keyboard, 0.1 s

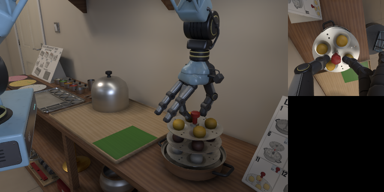R 169 305 692, 0 100 0, -92 0 -39, 37, tips 0 -31 176, 30 124 157, 0 30 178, -30 124 157. Camera 1328, 0 34 94, 100 1 0

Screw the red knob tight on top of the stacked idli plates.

> e1 x10 thumb 0 2 0 middle 0 2 0
